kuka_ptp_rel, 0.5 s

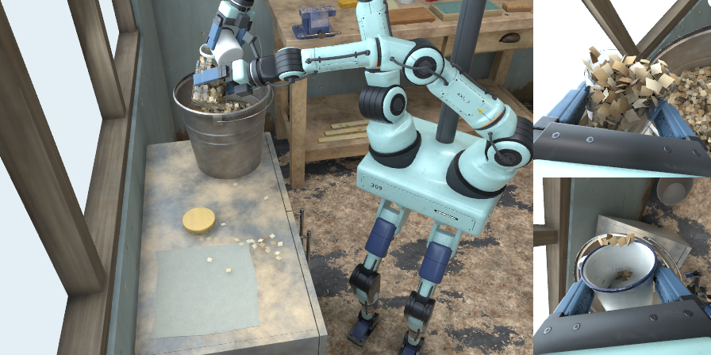R joints 13 -19 -45 84 -9 65 -136, 100 -620 1141, 30 -28 -91, -89 26 -37, 81. L joints -77 62 -30 53 53 19 88, 303 -498 1144, 34 -87 -36, -74 -2 -67, 91. Torso joints 303. Camera 1086 274 1748, -61 -47 -64, -59 81 -3

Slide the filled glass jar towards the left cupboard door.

R: GRIP(71.3)
L: PTP_REL {A1 -2.67, A2 0.15, A3 -1.67, A4 2.91, A5 -4.20, A6 -5.36, A7 -5.78}
L: GRIP(80.8)
